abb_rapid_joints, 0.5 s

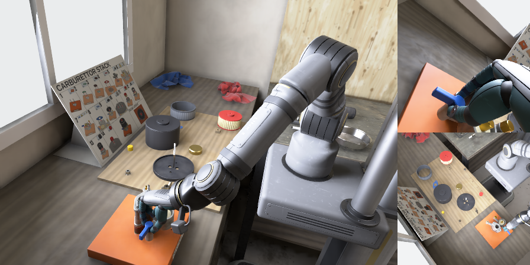R joints -74 38 -16 98 -53 44 120, 401 368 934, 17 6 -98, 94 -29 14, 6, tips 13 26 105, 13 52 106, 5 37 59. Torso joints 585. Base. Camera 209 779 1430, 21 -84 -49, -95 -29 9
MoveAbsJ [-74.0,37.7,-15.9,97.9,-52.9,43.7,120.5], vmax, fine, tool0;
g_MoveTo 6.0;
Set_thumb [13.4,25.9,104.7];
Set_index [12.8,52.2,105.8];
Set_middle [5.2,36.7,58.9];
Set_torso [585.1];
Set_base [0.0,0.0,0.0];

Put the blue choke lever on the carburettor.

MoveAbsJ [-74.1,37.1,-16.2,99.0,-54.2,42.0,120.2], vmax, fine, tool0;
g_MoveTo 8.5;
Set_thumb [13.5,24.8,104.6];
Set_index [12.8,53.7,105.7];
Set_middle [5.1,36.5,59.4];
Set_base [0.1,0.1,0.0];
